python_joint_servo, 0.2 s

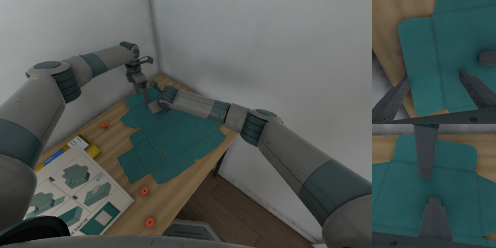R joints 59 -2 -82 69 38 -55 35, 705 211 819, 45 39 -80, 66 -75 0, 0. L joints 76 26 -91 46 86 -76 -28, 775 305 835, -1 -1 -100, -75 -66 1, 102. Torso joints 763. Base. Head 5 53. Camera 129 8 1480, 60 5 -80, 9 -100 0
right.servo_j([1.037, -0.033, -1.426, 1.196, 0.666, -0.965, 0.604])
right.gripper.move(0.000)
left.servo_j([1.322, 0.448, -1.585, 0.808, 1.504, -1.330, -0.484])
left.gripper.move(0.102)
torso.move(0.763)
base.move(0.000, 0.000, 0.000)
head.move(0.089, 0.927)

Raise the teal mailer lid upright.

right.servo_j([1.029, -0.043, -1.431, 1.164, 0.671, -0.950, 0.593])
left.servo_j([1.340, 0.474, -1.585, 0.891, 1.519, -1.362, -0.434])
left.gripper.move(0.100)
